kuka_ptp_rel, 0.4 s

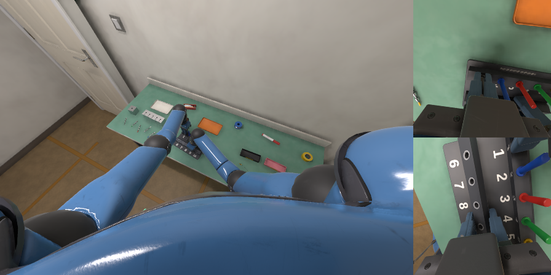R joints -26 13 74 8 -73 -23, 501 25 24, 16 23 -96, 74 -67 -4, 28. L joints -16 44 29 0 -73 -26, 623 56 47, 0 0 -100, -67 -74 0, 7. Torso joints 772. Camera 90 -11 880, 48 -8 -87, -16 -99 0

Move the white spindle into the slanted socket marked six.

R: PTP_REL {A1 -0.06, A2 -0.12, A3 0.22, A4 -0.04, A5 -0.04, A6 0.06}
R: GRIP(26.2)
L: PTP_REL {A1 -0.02, A2 -2.61, A3 7.88, A4 -0.02, A5 -5.23, A6 0.04}
L: GRIP(0.2)
